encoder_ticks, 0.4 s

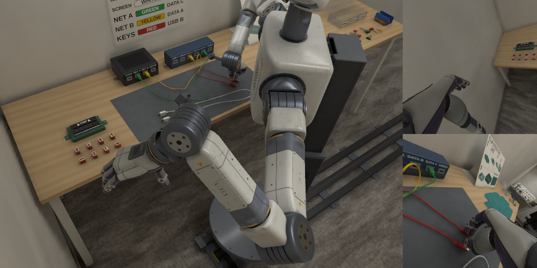R joints 45 81 -108 133 -145 97 1, 180 -438 42, -3 -8 -100, -32 -94 8, 11, tips 15 34 125, 24 60 125, 7 60 125, -10 40 66, -21 39 60. L joints -5 81 51 112 87 -100 16, 396 483 479, 0 0 -100, -100 0 0, 96, tips 15 12 123, 21 -106 124, 4 -106 125, -13 -107 122, -28 -104 102. Torso joints 761. Base. Camera 244 875 1097, 4 -66 -75, -99 -10 4
2559,2969,821,3560,393,3150,2055,11,15,34,125,24,60,125,7,60,125,-10,40,66,-21,39,60,1994,2973,2624,3324,3040,906,2225,96,15,12,123,21,-106,124,4,-106,125,-13,-107,122,-28,-104,102,761,0,0,2048

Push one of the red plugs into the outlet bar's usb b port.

2549,2913,814,3526,396,3179,2085,11,15,34,125,24,60,125,7,60,125,-10,40,66,-21,39,60,1994,2976,2623,3326,3042,908,2229,96,15,12,123,21,-106,124,4,-106,125,-13,-107,122,-28,-104,102,761,0,0,2048
